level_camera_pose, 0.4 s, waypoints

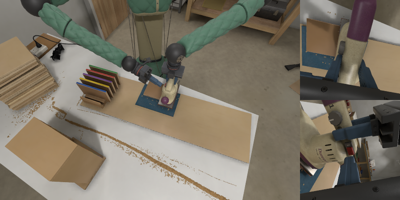R 33 696 494, 81 22 -54, 19 -97 -12, 0. L 101 709 523, 1 100 -1, 94 -1 -35, 34. Base. Camera 1669, -3 87 49, 100 3 0
R508674373581522446519403488000 L525677381501600499594499465034 B500500500

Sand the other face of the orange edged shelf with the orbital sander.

L526679381500600500594500465024
